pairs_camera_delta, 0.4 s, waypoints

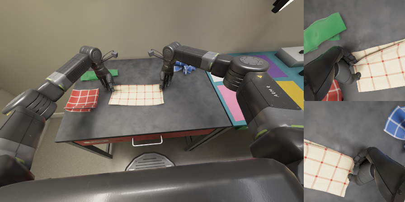R 55 -90 701, -20 93 31, 12 -29 95, 28, tips 15 25 124, 21 68 125, 4 68 125, -13 68 122, -28 70 109. L -233 -74 690, 29 90 33, 23 27 -94, 27, tips 15 -26 124, 21 -68 126, 4 -68 125, -12 -68 122, -28 -71 109. Base. Head -5 56. Camera 1410, 0 -54 -84

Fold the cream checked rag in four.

R: position x=+9 y=-10 z=+2 rotation rx=+0.9 ry=+0.0 rz=+0.0 thumb thumb_x=+0 thumb_y=-1 thumb_z=+0 index index_x=+0 index_y=+0 index_z=+0 middle middle_x=+0 middle_y=+0 middle_z=+0 ring ring_x=+0 ring_y=+0 ring_z=+0 little little_x=+0 little_y=+0 little_z=+0 | L: position x=-10 y=-9 z=+1 rotation rx=+0.9 ry=-0.4 rz=+0.3 grip=-1 thumb thumb_x=+0 thumb_y=+0 thumb_z=+0 index index_x=+0 index_y=+1 index_z=-1 middle middle_x=+0 middle_y=+0 middle_z=-1 ring ring_x=+0 ring_y=+0 ring_z=+0 little little_x=+0 little_y=+0 little_z=+0 | base forward=+0 left=+0 turn_left=+0.0 | head pan=+0.2 tilt=+0.0
